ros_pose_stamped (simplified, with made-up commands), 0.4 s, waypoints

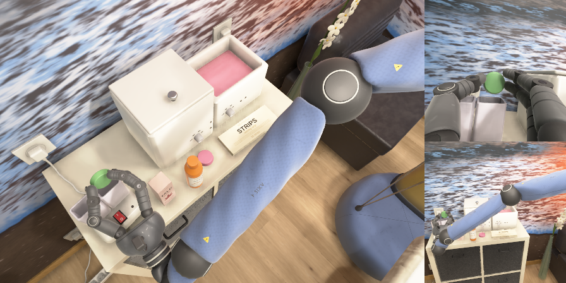R 942 -737 185, -2 -94 34, -100 4 7, 35, tips 0 -30 177, 15 24 177, -15 30 178. Camera 901 -437 802, -31 -33 -89, -75 66 2
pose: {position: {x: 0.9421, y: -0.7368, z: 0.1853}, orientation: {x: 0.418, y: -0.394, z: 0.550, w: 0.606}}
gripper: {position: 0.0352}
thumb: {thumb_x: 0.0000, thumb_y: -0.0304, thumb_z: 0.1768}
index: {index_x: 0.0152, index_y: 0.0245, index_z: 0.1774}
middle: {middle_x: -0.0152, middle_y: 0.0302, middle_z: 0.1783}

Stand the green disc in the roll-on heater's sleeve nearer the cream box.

pose: {position: {x: 0.9423, y: -0.7341, z: 0.1752}, orientation: {x: 0.418, y: -0.394, z: 0.551, w: 0.605}}
gripper: {position: 0.0199}
thumb: {thumb_x: 0.0000, thumb_y: -0.0265, thumb_z: 0.1757}
index: {index_x: 0.0152, index_y: 0.0239, index_z: 0.1774}
middle: {middle_x: -0.0152, middle_y: 0.0227, middle_z: 0.1768}
